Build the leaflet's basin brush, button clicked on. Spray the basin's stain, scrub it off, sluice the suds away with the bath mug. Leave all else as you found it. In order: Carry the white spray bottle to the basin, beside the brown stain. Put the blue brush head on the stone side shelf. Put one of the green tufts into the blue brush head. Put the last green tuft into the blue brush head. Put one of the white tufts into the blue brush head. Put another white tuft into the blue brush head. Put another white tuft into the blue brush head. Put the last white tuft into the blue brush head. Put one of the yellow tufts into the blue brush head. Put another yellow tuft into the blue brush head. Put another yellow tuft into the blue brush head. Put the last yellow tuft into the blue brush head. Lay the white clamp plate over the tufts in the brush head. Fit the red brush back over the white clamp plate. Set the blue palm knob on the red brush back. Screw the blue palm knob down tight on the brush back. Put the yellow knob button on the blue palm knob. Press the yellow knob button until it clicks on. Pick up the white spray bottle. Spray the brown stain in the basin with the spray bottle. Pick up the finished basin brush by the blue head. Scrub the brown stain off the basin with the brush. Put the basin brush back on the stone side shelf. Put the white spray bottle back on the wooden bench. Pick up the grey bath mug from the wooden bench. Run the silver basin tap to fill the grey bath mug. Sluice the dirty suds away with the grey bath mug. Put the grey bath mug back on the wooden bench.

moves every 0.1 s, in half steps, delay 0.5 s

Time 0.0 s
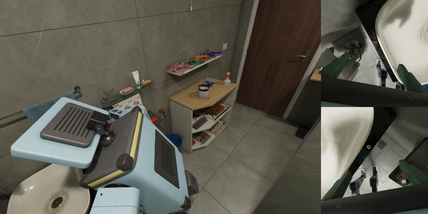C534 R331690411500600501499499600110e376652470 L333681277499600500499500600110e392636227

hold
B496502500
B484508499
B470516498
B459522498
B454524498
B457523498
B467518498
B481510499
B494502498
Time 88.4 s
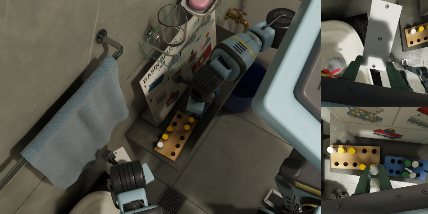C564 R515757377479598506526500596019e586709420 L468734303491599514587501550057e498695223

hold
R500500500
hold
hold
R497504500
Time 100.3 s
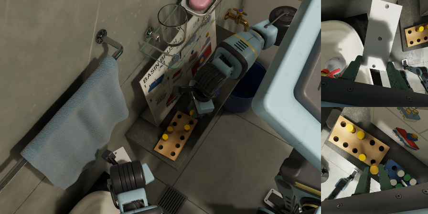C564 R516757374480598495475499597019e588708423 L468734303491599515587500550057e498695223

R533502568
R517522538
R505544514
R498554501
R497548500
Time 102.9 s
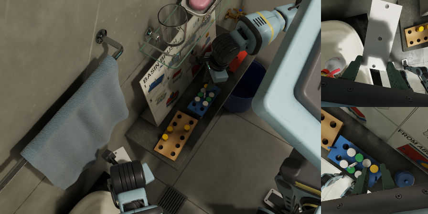C564 R530770403480598495475500597027e611715437 L468734303491599514587501550057e498695223

R459506418500550500500
R460510415500552500500
R460510415500552500500
R460510415500552500500
R462510418500550500500
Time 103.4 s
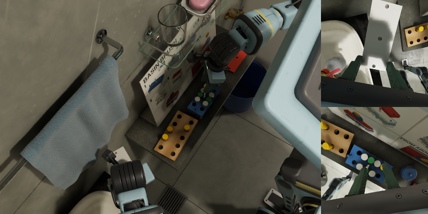C564 R525759392479598499496500600036e601710433 L468734303491599514587501550057e498695223

R467510427500544500500e443500430
R472508441498536501500
R484502467500522503500
hold
R500500500500500500500
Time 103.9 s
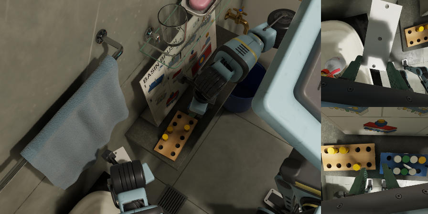C564 R514762370482598509543500590036e582713415 L468734303491599514587501550057e497695223

hold
hold
R497522500
R497542502
R498548501
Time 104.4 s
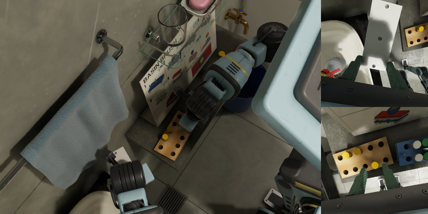C564 R510763362483598512558500582036e576712406 L468734303491599514587501550057e497695223

R498536501
R500522500
hold
hold
R500500500500500500479
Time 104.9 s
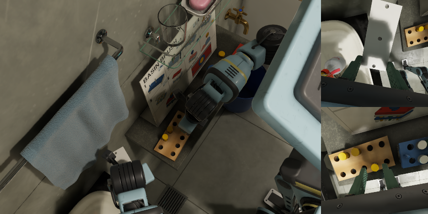C564 R509770362483598512558500582036e576716406 L468734303491599514587501550057e498695223

hold
hold
hold
hold
R500500500500500500495
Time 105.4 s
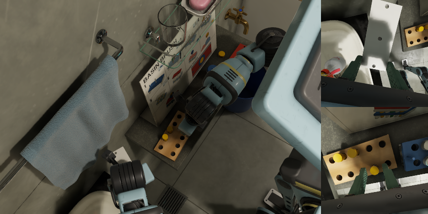C564 R509773362483598512557500582033e576718405 L468734303491599514587501550057e498695223

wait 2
R500466500
R502434503
R517424522
R537436545e529466551
R550448565e543470565
R557462577e554478570
R561480582
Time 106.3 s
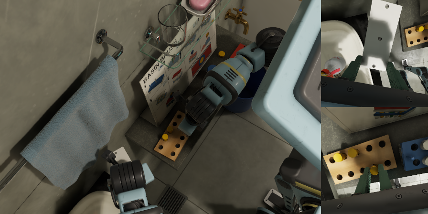C564 R509768362483598512557500582019e576714406 L468734303491599514587501550057e498695223

R562490583500502500500
R564498582
R561502579
R548518562
R529534538
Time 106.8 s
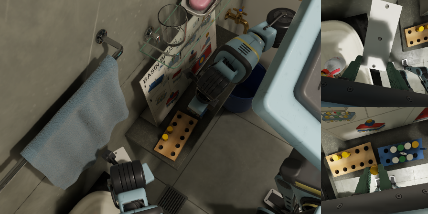C564 R521753377483598512557500582019e589708423 L468734303491599514587500550057e498695223

R513546520e522514508
R503550508
R500534500
hold
hold
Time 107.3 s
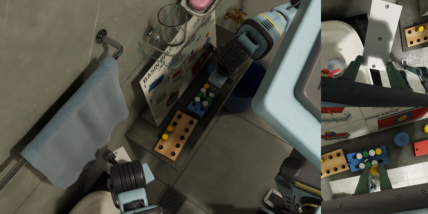C564 R536755396482598512558501581019e607711435 L468734303491599514587501550057e498695223

hold
hold
R497502502
R495506504
R497516502
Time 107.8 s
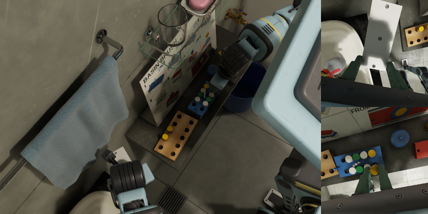C564 R537763397483598512558500581019e608714436 L468734303491599514587501550057e498695223

R500522500
R500524500
R500522500500500500510
R500516500500500500508
hold
hold
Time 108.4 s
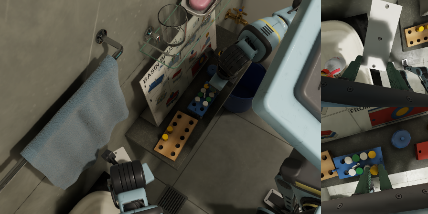C564 R536766398483598512558500581019e608715435 L468734303491599514587501550057e498695223

hold
hold
R501464502
R496432495500498500509
R471442472500482500500e462464487
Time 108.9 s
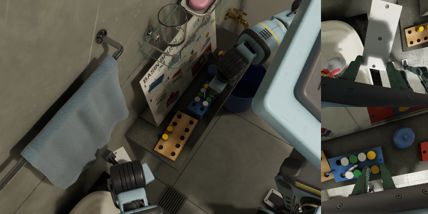C564 R536770398483598512558500581027e608717435 L468734303491599514587501550057e498695223

R440474445502464499500
R422496432502454499500
R417506425500450500500
R417510425500448500500
R417510425500448500500
R416508424501450502500e435494429
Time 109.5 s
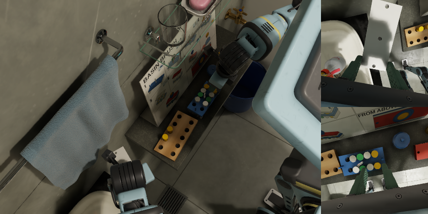C564 R532759394482598511551500586036e601711432 L468734303491599514587501550057e498695223

R417510425501452502500e438490424
R427508435501456502500
R441508447498464501500
R466504469498478501500
hold
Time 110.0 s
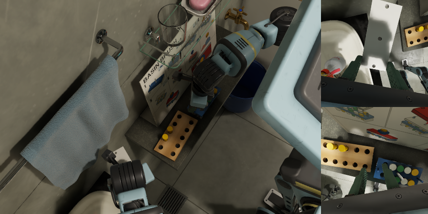C564 R510761374480598501506500600036e581711415 L468734303491599514587501550057e497695223

hold
hold
R498522501
R497542502
R498546501
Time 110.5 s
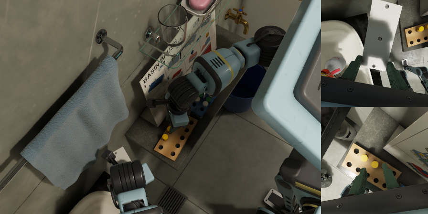C564 R495763360481598495475500597036e572710401 L468734303491599514587501550057e497695223

R500538500
R500522500
hold
hold
R500500500498500501479
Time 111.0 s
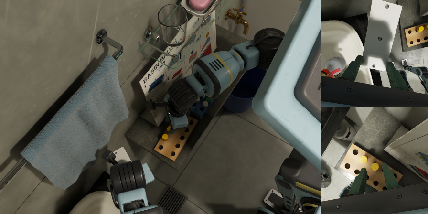C564 R494769361480598495475500597036e573714400 L468734303491599514587501550057e498695223

hold
hold
hold
hold
hold
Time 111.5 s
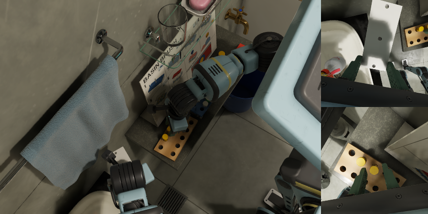C564 R494772361480598495475500597036e573716400 L468734303491599514587501550057e498695223

hold
hold
hold
R500500500500500500495
hold
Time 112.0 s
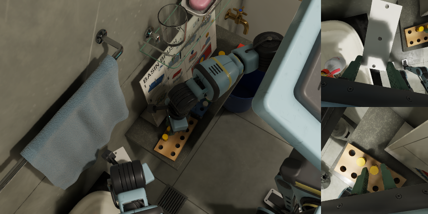C564 R494773361480598494475500597019e573716400 L468734303491599514587501550057e498695223

hold
R500468500
R504438502500502500500e495462509
R515432516502516499500
R528446529500530500500
R536464540500540500500
R543478545499546498500
R545488549499550498500
R545494549500550500500
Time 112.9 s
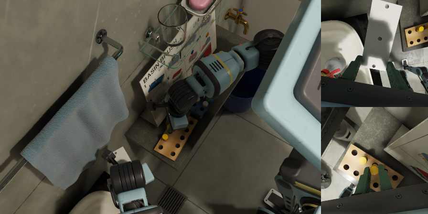C564 R495764361479598495477500597019e573710403 L468734303491599514587501550057e498695223

R544498547502550499500
R545500546500550497500e528496534
R545504546499548498500
R540508542500542500500
R525528526500526500500
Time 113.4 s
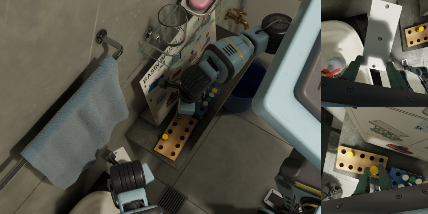C564 R506757373479598504517500599019e581709415 L468734303491599514587500550057e498695223

R507542509500510500500
R501532502
R500510500
hold
hold
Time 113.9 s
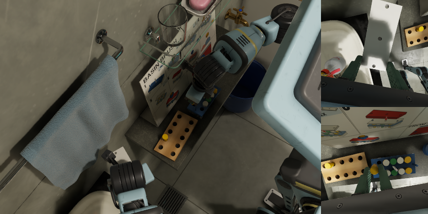C564 R517758385483598512556500583019e589711423 L468734303491599514587501550057e498695223

R500504500
R498508501
R498516501
R498522501
R500524500
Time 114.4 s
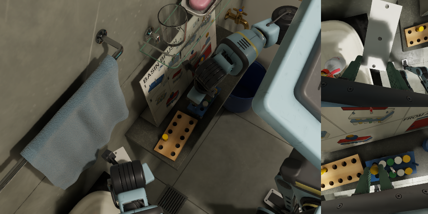C564 R517763385483598512558500582019e589713422 L468734303491599514587501550057e498695223

R499522498500500500510
R500514500500500500508
hold
R500500500
hold
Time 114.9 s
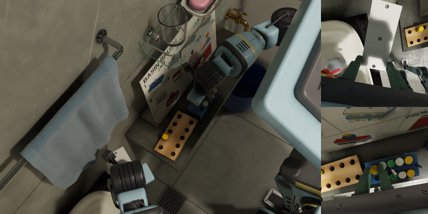C564 R517767385483598512558500582019e589715422 L468734303491599514587501550057e498695223

hold
hold
hold
hold
R498470497500500500509
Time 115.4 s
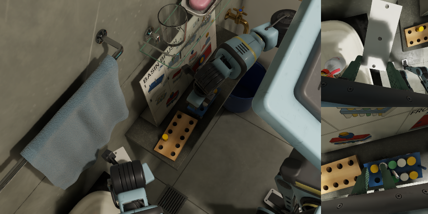C564 R517769385483598512558500582027e589716422 L468734303491599514587501550057e498695223

R491444489
R468456462502500503500e465472471
R447488435504502505500e443482443
R436502421504500505500
R434504422505500506500
R434504422505500506500
R438504424503500508500
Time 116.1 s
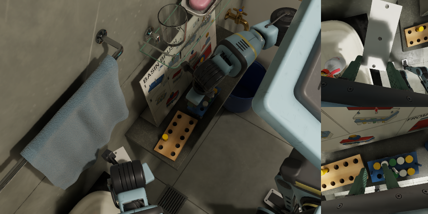C564 R514762382482598513558500582036e586712419 L468734303491599514587501550057e498695223

R445504432503500508500
R454504444
R474502470502500503500
R490500490
hold
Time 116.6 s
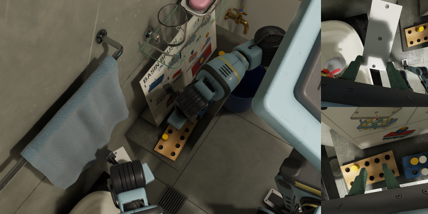C564 R497762361478596517558500581036e571711397 L468734303491599514587501550057e497695223

hold
R498520501498500501500e502504503
R498540501
R500546503498498501500
R500538500
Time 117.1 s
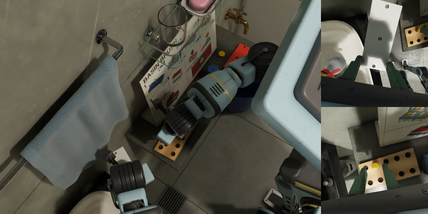C564 R490763353475595518558499581036e567711387 L468734303491599514587501550057e497695223

R498522501
hold
hold
R502500499500500500479
hold
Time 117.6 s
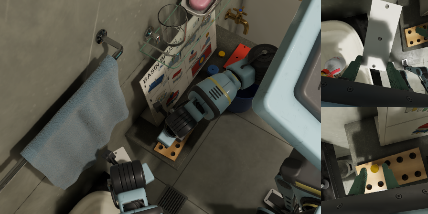C564 R490772354475595517558501582036e567715387 L468734303491599514587501550057e498695223

hold
hold
hold
hold
R500466500500500500496
R505434504
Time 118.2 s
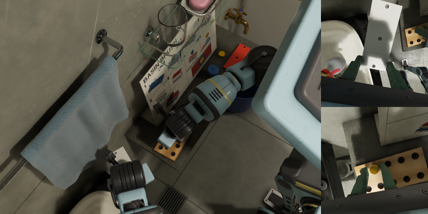C564 R490772353474595517558501582019e567715387 L468734303491599514587501550057e498695223

R526428520e509464544
R553446542e523474573
R572464558e539488589
R580480564e549498593
R584492566500502497500e556502588
R587498567e562504583
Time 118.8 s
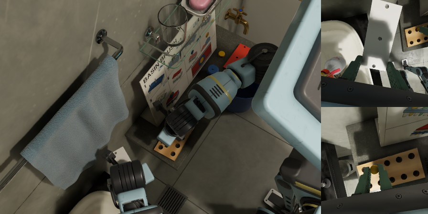C564 R491764354474595517557501582019e568710391 L468734303491599514587500550057e498695223

R583502565e567506577
R576510560e563506565
R549528540502500499500e547518542
R521544517e521524514
R504534502
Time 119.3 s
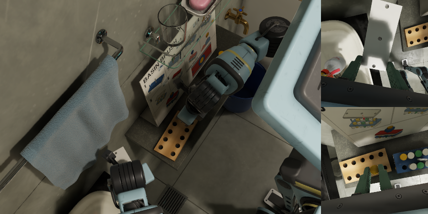C564 R511756370474595518558501581019e582709415 L468734303491599514587500550057e498695223

hold
R500500500
hold
hold
R498504501
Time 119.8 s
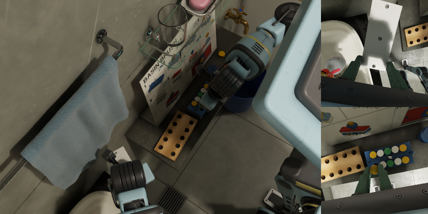C564 R524762380475595518558500582019e592713425 L468734303491599514587501550057e498695223

R498508501
R498516501
R500522500
R500524500
R500522500500500500510
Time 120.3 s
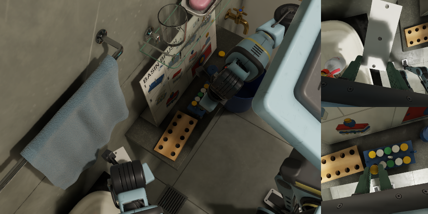C564 R524763380475595518558500581019e592713425 L468734303491599514587501550057e498695223

R500516500500500500508
hold
hold
hold
hold
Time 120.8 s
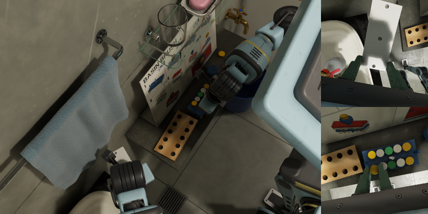C564 R524768380475595518558500581019e592716424 L468734303491599514587501550057e498695223

R502468503500498500540 L521514524499512498500
R509442511500492500540 L544528550496522498500
R525454542500474497535e542466541 L559536566495530496500
R543486573501456494500e576476560 L565538571495534496500
R553500588501448494500e597486564 L569540576496538495500
R554502587499446496500e600488554 L570540577496538495500
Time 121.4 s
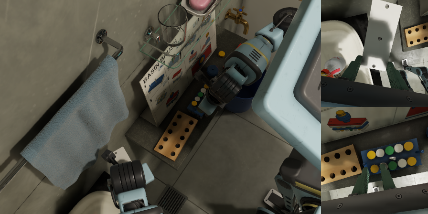C564 R524769380475595518558499581028e592716425 L468734303491599514587501549057e497695224

R552500584501446494500 L566536575498538497500
R550500585501446494500 L564532577500538497500
R553502585501446494500 L565530581501540494500e491512583
R554504587501446494500 L563526585502540496500e495508592
R554502587502446496500 L559522589503540498500e500510588
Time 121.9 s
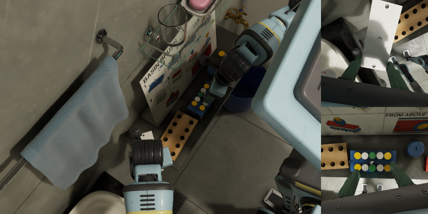C564 R534761396473596510528498596070e612710438 L485745322499599511598499520057e491698241

R554500587502446496500 L555520591504540499500
R554500587504446495500 L551514595507538499500
R554502587502446493500 L546510596507534499500
R554502587502446493500 L540506601508532501500
R553502585502446496500e533490500 L534506600510530503500e529502589
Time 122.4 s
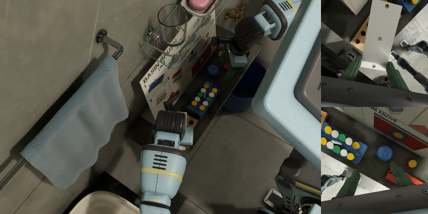C564 R548762418476597497478498598070e636707445 L502753344506599510599496483057e489702264

R549502576502452496500e523490500 L526512583507524502500e528502572
R539500561502462496500e513494500 L517516558505516504500e523506553
R524502534500476497500 L509512531504508502500
hold
R500500500
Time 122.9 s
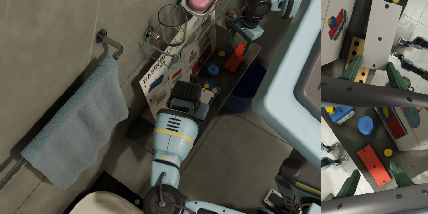C564 R563762442485598488434499575070e649705446 L515756370509599513587498451057e495705290

hold
L497500500
L497500500500502500500
L496500498500504500500
L497504500500504500500
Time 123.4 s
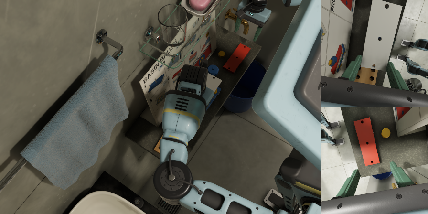C564 R570762452490598485418501558070e651705446 L518759381509599515582501443057e498706297

L500510500
L500512500
L500510500
L500510500
L500512500
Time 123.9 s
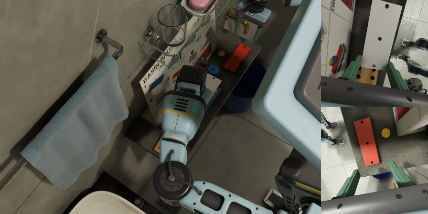C564 R570762452490598485418501558070e651705446 L518759380509599514581501441057e498706297

L500512500
L500512500
L500512500
L500512500
L500510500
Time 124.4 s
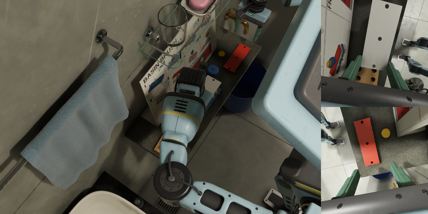C564 R570762452490598485418501558070e650705446 L518762380509599514581501441057e498708297

L500510500
L500510500
L500512500
L500512500
L500510500
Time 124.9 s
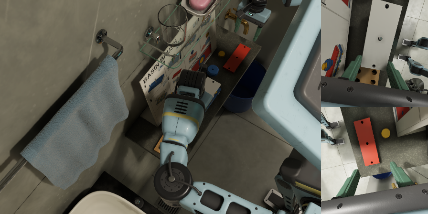C564 R570762452490598485418501558070e650705446 L518765380509599514581501441057e498709297

L500506500
hold
hold
R501528492
R502554483503500500500 L500504500500500500500
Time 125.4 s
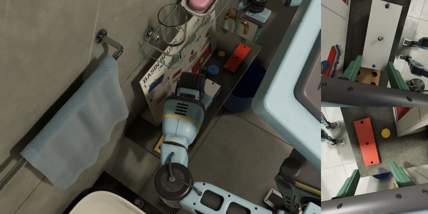C564 R570762452490598485418501558070e650705446 L518768380509598514580501441057e499711297

R504566482
R502560486
R501554492
R500544497
R500526500
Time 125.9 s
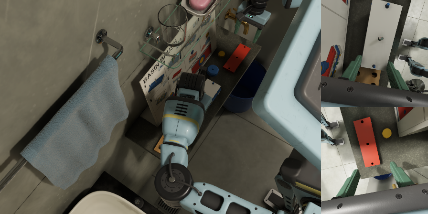C564 R570768450490599486418500558070e651707445 L518768380510598515580501441057e499711297

hold
hold
R500500500500500500460
R500500500500500500460
R500500500500500500460
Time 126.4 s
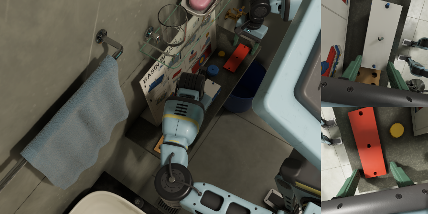C564 R571780448490599486418500558070e650711445 L518768380510598515580501441057e499711297

R500500500500500500460
R500500500500500500490
R500500500500500500490
R501500502500500500490
hold
hold
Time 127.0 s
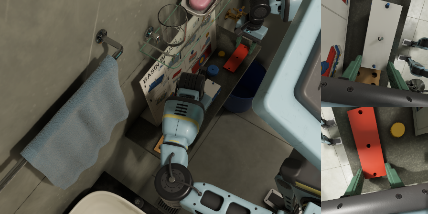C564 R571780448490599486418500558047e650711445 L518768380510598515580501441057e499711297

hold
hold
hold
L500500500
hold
hold
hold
L500500500500500500517
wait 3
R498492494 L498490497
